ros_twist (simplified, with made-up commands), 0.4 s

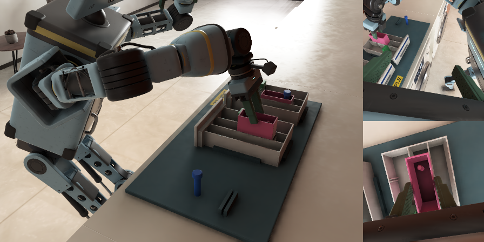R 613 -254 116, 35 -14 -93, -42 -91 -2, 39. L 374 90 341, -7 -84 -54, -95 21 -21, 110. Base. Camera 487 -1032 593, -9 84 -54, 100 8 -3

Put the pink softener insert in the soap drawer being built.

right_twist: {linear: {x: 0.001, y: 0.003, z: -0.017}, angular: {x: -0.03, y: 0.01, z: 0.00}}
right_gripper: {position: 0.035}
left_twist: {linear: {x: 0.000, y: 0.000, z: 0.000}, angular: {x: 0.00, y: 0.00, z: 0.00}}
left_gripper: {position: 0.110}
cmd_vel: {linear: {x: 0.000, y: 0.000}, angular: {z: 0.000}}
